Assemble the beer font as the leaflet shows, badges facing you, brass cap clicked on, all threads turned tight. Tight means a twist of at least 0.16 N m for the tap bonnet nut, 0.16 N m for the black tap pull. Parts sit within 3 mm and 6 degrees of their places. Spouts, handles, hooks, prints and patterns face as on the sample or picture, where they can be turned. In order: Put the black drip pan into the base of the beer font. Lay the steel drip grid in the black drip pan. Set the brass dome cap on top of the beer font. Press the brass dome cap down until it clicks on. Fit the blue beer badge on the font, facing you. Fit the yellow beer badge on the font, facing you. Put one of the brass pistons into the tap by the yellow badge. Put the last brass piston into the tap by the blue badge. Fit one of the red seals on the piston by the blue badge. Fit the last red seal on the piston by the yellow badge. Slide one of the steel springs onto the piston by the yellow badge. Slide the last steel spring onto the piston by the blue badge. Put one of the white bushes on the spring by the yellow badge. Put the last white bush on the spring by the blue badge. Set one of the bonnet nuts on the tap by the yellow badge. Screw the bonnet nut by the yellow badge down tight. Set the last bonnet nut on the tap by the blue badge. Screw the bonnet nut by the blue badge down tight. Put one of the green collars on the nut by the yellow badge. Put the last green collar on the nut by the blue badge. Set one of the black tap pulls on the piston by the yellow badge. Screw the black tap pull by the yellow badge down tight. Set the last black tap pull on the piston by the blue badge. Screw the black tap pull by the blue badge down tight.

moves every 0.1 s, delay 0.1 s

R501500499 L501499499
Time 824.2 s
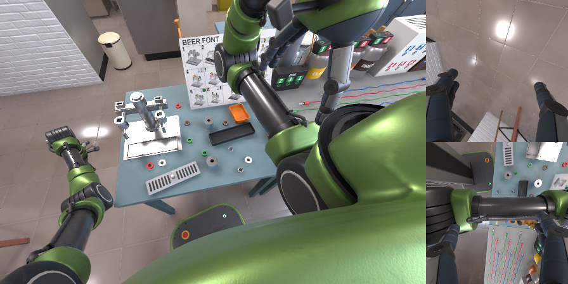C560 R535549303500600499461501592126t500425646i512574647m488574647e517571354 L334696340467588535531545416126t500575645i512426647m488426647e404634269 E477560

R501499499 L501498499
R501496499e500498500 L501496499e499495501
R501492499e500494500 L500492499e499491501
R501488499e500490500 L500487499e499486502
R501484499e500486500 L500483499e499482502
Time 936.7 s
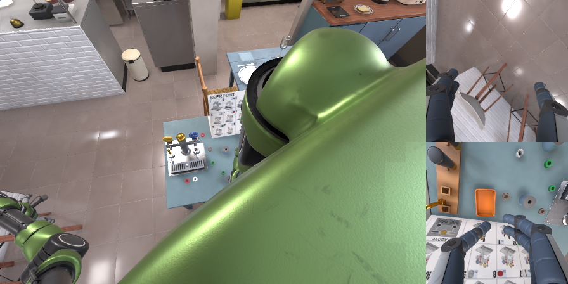C563 R562703370488599496407488466020t500481646i512518646m488518647e530657284 L305695263456588518563545437126t500575645i512426647m488426647e397633227 E452563

R564519517500526499500
R564520517500528499500
R562520517500531500500
R555519514500535500500
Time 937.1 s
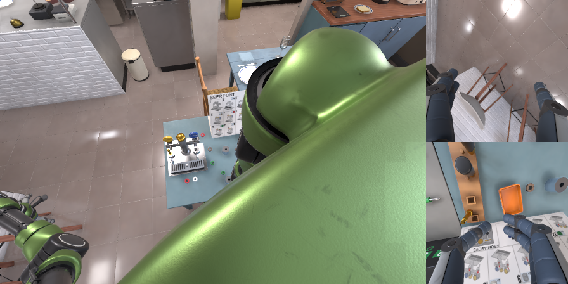C563 R581709375488599499401488494020t500481646i512518646m488518647e537655298 L305695263456588518563545437126t500575645i512426647m488426647e396633227 E452563

R544516511500536500500
R527511506500530499500
R513506503500520499500
R504502500500510499500
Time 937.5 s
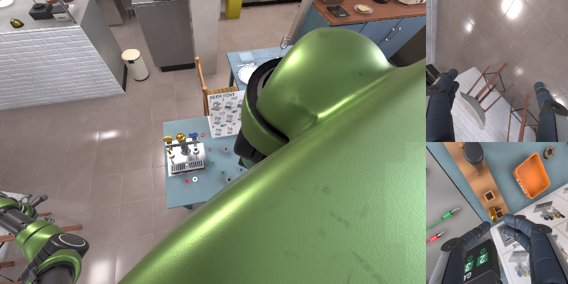C563 R595715379488599504406488533020t500481646i512518646m488518647e543652308 L304695263456588518563545437126t500575645i512426647m488426647e396633227 E452563

L500500498
hold
hold
hold
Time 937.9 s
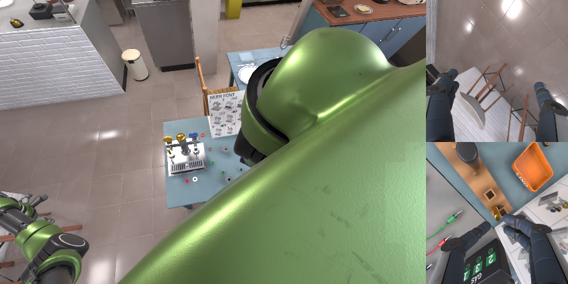C563 R595715379489599504408488538020t500481646i512518646m488518647e544652308 L305695263456588518563545437126t500575645i512426647m488426647e396633227 E452563

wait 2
R499500499
hold
R499500498
hold
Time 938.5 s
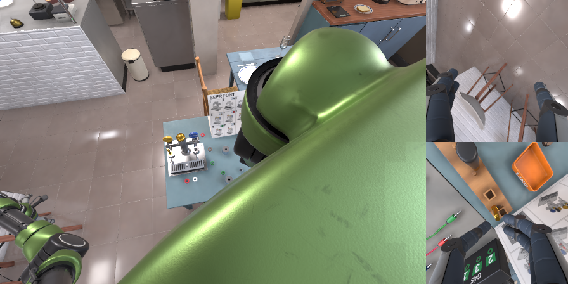C563 R595715379489599504408488538020t500481646i512518646m488518647e544652308 L305695263456588518563545437126t500575645i512426647m488426647e396633227 E452563

hold
hold
R500500499500503500500
R500501499501506500500
R500503499501511500500
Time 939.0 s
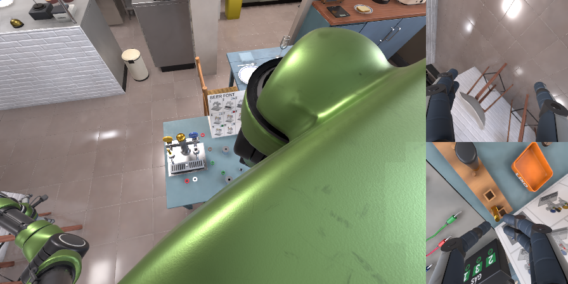C563 R595716379489599505410488542020t500481646i512518646m488518647e544652308 L305695263456588518563545437126t500575645i512426647m488426647e396633227 E452563

R499506498501515500500
R499511498500513501500
R499516499500509501500
R500520499
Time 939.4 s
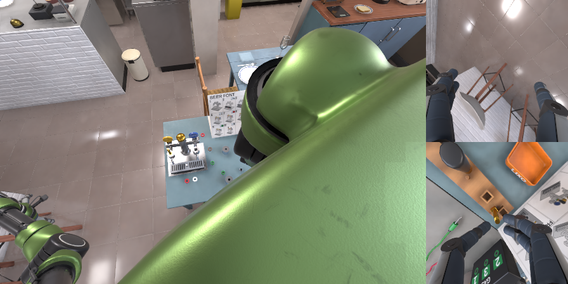C563 R595719379490599507416488553020t500481646i512518646m488518647e544651309 L305695263456588518563545437126t500575645i512426647m488426647e396633227 E452563

R500523499500502500500
R500521499
R500517499
R500510499
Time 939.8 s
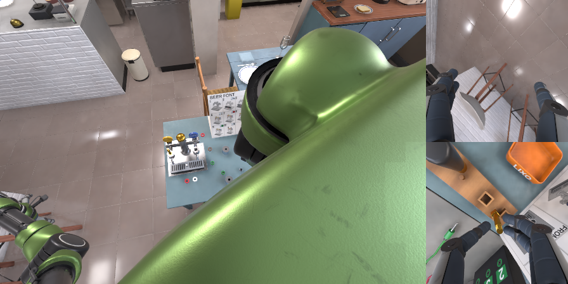C563 R594727378490599507417488555020t500481646i512518646m488518647e545651311 L305695263456588518563545437126t500575645i512426647m488426647e396633227 E452563

hold
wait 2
Rt500504500i500496500m500496500
R501499499t500505500i500495500m500495500
R501499500t500505500i500495500m500495500
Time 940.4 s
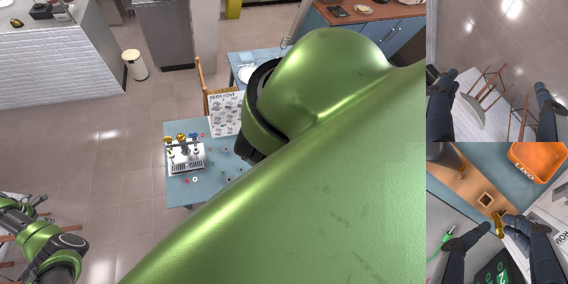C563 R594728378490599507417488555017t500482646i512517647m488517647e545651311 L305695263456588518563545437126t500575645i512426647m488426647e396633227 E452563

Rt500505500i500495500m500495500
Rt500505500i500495500m500495500
Rt500505500i500495500m500495500
Rt500505500i500495500m500495500
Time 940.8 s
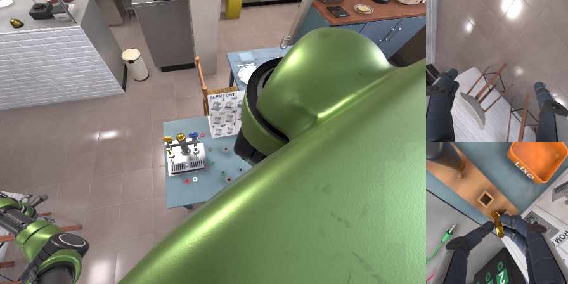C563 R595728379490599507417488555005t500488646i512511647m488511647e545651311 L305695263456588518563545437126t500575645i512426647m488426647e396633227 E452563

Rt500500499i500495500m500499500
Rt500502499i500499499m500498499
Rt500505498i500497498m500496498
hold
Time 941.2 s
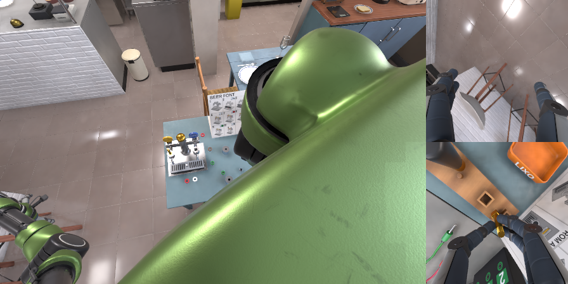C563 R595728379490599507417488555002t500489646i512509647m488509647e545651311 L305695263456588518563545437126t500575645i512426647m488426647e396633227 E452563

Rt500504499i500498499m500497499
hold
hold
R501493499
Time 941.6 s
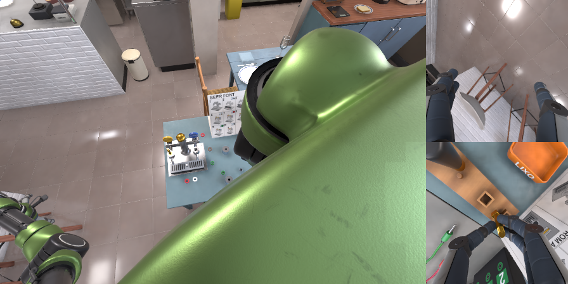C563 R595728379490599507417488555002t500490646i512509646m488509647e545651311 L305695263456588518563545437126t500575645i512426647m488426647e396633227 E452563

R500487499
R500484498500497500500
R498485497500492500500
R491486495500482500500
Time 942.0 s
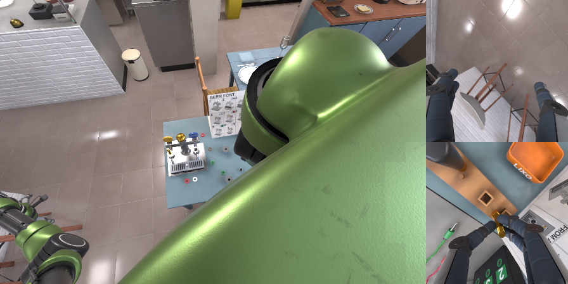C563 R594724378490599506415488552002t500490646i512509646m488509647e544651310 L305695263456588518563545437126t500575645i512426647m488426647e396633227 E452563

R481486492500473500500t500504498
R465483488500468500500
R453480484500468500500t500505498i500497499m500496499
R444477482501471500500
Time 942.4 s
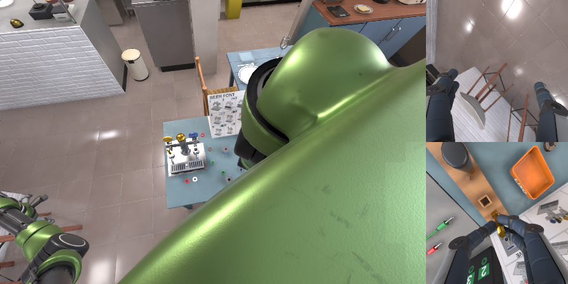C563 R587719376488599503404488525001t500491645i512509646m488509647e537655300 L304695263456588518563545437126t500575645i512426647m488426647e396633227 E452563

R442477481501475500500
R442477482500478500500
R442478482500480500500
R441479483500482501500
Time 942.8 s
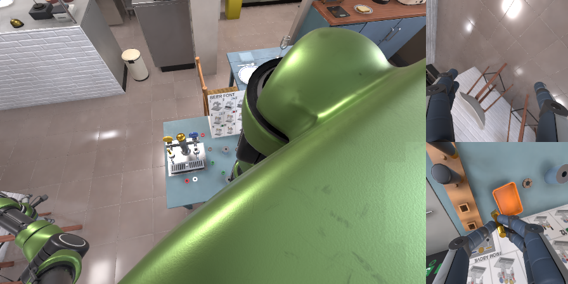C563 R567711370489599500401489495001t500491645i512509647m488509647e530657286 L305695263456588518563545437126t500575645i512426647m488426647e397633227 E452563

R441480483500483501500
R441480483500483501500
R441481483500484501500
R440481482499484501500
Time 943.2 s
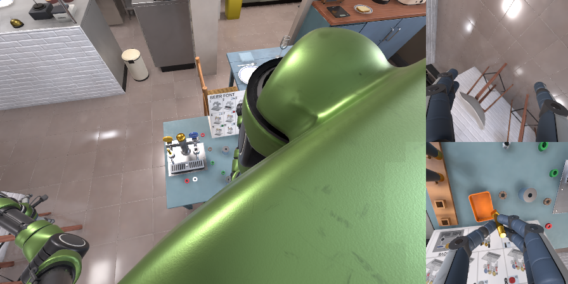C563 R543703364489599497405489471001t500491645i512509647m488509647e529657275 L305695263456588518563545437126t500575645i512426647m488426647e397633227 E452563

R440482482499484501500
R440483482499484501500
R440484482500484501500
R440485482500483502500
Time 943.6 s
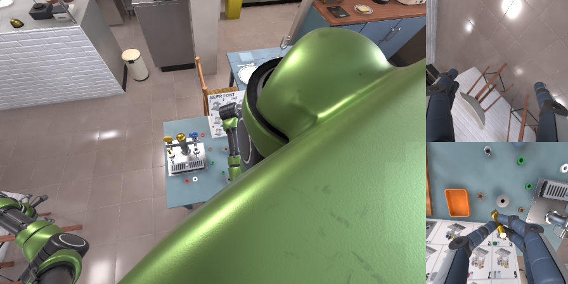C563 R525698359490599495411489455001t500491645i512509647m488509647e532656270 L305695263456588518563545437126t500575645i512426647m488426647e397633227 E452563

R439486481500483502500
R439487481499482501500
R439488480499481501500
R439489480499478501500
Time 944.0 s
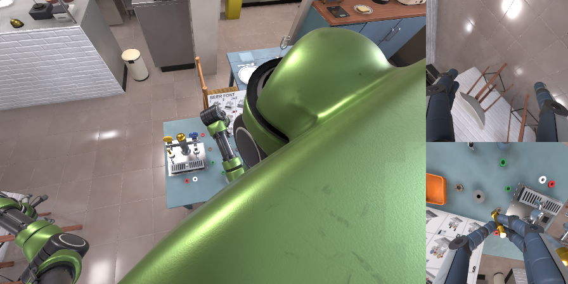C563 R504693352491599493423489437001t500491645i512509647m488509647e534656272 L305695263456588518563545437126t500575645i512426647m488426647e397633227 E452563

R440491479499476501500
R446494480500472501500
R455497482500470501500
R471500488500475501500
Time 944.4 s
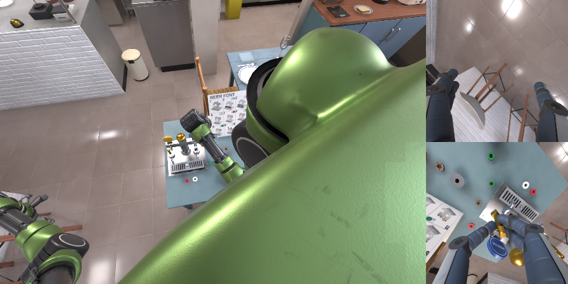C563 R484690345494599490446489417001t500491645i512509647m488509647e535657276 L305695263456588518563545437126t500575645i512426647m488426647e397633227 E452563

R485501494499482501500
hold
R499500500500496501500
hold
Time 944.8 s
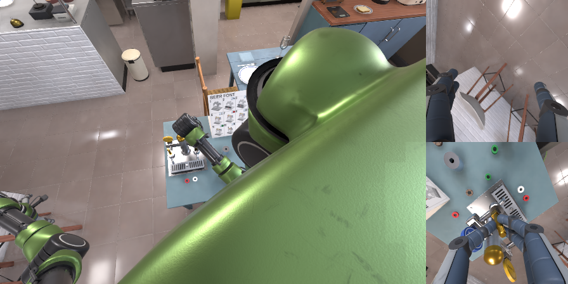C563 R478690343496599488464488408001t500491645i512509647m488509647e534657277 L305695263456588518563545437126t500575645i512426647m488426647e397633227 E452563

hold
hold
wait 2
R502500500
hold
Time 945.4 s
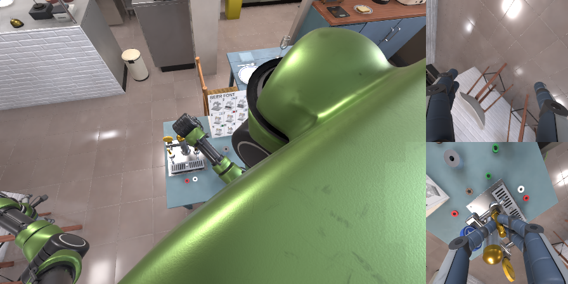C563 R478690343495599489464488407001t500491645i512509647m488509647e535657276 L305695263456588518563545437126t500575645i512426647m488426647e397633227 E452563

hold
R502499500
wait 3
R501500498499498500500
R501501498498496500500
R501503497498494501500
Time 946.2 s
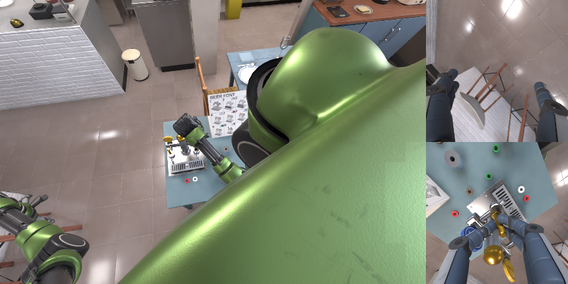C563 R478691343496599488465487407001t500491645i512509647m488509647e535657276 L305695263456588518563545437126t500575645i512426647m488426647e397633227 E452563

R502505498498494501500
R502510498
R502513499499498501500
R501514499
